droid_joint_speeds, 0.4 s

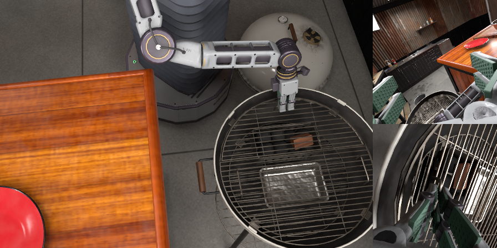R joints 40 28 -60 81 -151 76 0, 645 -174 760, 32 -13 -94, 67 -66 33, 5. L joints 26 18 -16 143 -113 67 -13, 414 -25 1314, 33 -94 -7, -94 -31 -15, 112. Torso joints 402. Camera 749 -850 1927, -26 31 -91, 78 62 -1

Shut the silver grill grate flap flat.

[0.02, 0.00, -0.10, -0.04, -0.03, -0.06, 0.07, 1.00, -0.01, 0.00, 0.00, 0.00, 0.00, 0.00, -0.01, 0.00, 0.002]
